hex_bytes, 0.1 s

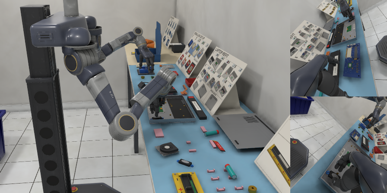R 46 575 1283, 1 100 -2, -25 2 97, 23, tips 15 28 125, 24 66 125, 6 65 126, -10 40 66, -21 39 60. L 0 506 1802, 0 100 0, -58 0 81, 96, tips 15 9 124, 23 -103 125, 7 -103 125, -10 -41 66, -22 -39 59. Base. Camera 620, 0 36 93, 100 0 0

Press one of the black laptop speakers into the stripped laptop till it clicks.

81380683E82B804817DD4800800800800800800800800800800800800800800800800800800800800800000800800800800800800800800800800800800800800800800800800
